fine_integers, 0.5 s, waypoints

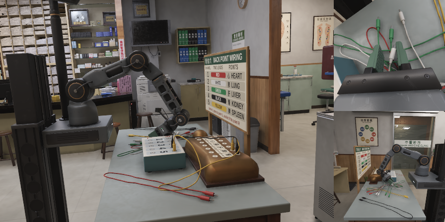R 396 5 51, -75 40 -53, 47 88 0, 29. Base. Camera 323 -1284 390, 11 98 -16, 99 -12 -6
39553,515,5050,-5139,-20755,-2839,2860,0,0,0

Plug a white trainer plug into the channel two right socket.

39552,606,3146,-5291,-20736,-2930,2153,15,-1,-1
